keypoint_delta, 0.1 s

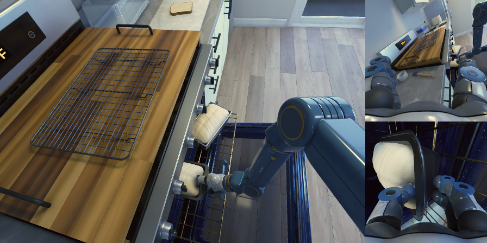R -11 778 240, -73 65 20, 63 76 -17, 21, tips 0 -22 115, 15 21 117, -15 22 117. L -166 250 -281, -9 7 99, 91 41 6, 115, tips 0 72 116, 15 -71 117, -15 -71 117. Camera 827, -10 81 58, 99 12 0

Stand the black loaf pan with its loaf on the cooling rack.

R500512500497497502503504500t500499501i500500500m500499499 L500500500
